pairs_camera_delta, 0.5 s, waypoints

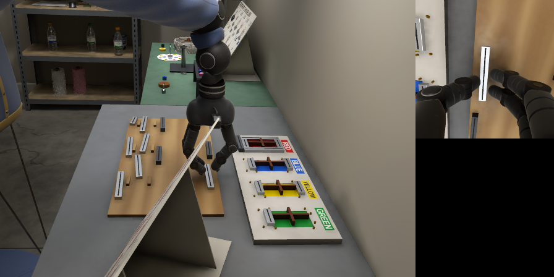R 1 60 1055, -4 90 43, -99 1 -11, 13, tips 0 -19 177, 15 17 178, -15 17 178. Base. Camera 561, 4 -90 -43

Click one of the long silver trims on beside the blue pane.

position x=+0 y=+6 z=+1 rotation rx=+0.1 ry=-0.1 rz=+0.3 grip=-5 thumb thumb_x=+0 thumb_y=+4 thumb_z=+0 index index_x=+0 index_y=-4 index_z=+0 middle middle_x=+0 middle_y=-4 middle_z=+0 | base forward=+0 left=+0 turn_left=+0.0
